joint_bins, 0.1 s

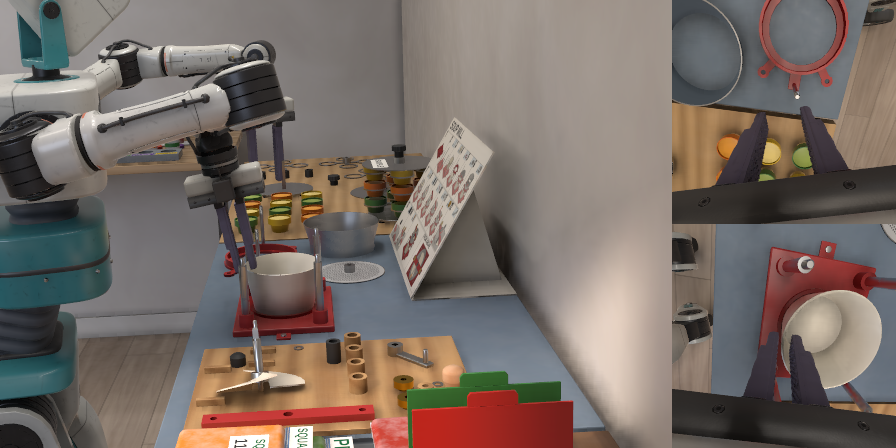R joints 105 15 -102 117 -90 80 23, 361 -20 99, 17 -4 -99, 97 -20 17, 15. L joints 114 62 -111 88 -79 91 -62, 481 403 159, 0 0 -100, -100 -7 0, 40. Torso joints 373. Base. Camera 150 -1562 571, 23 94 -26, 97 -25 -4

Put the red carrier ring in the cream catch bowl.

132 145 133 138 134 131 108 77 125 131 128 135 125 124 116 76 128 128 128 128
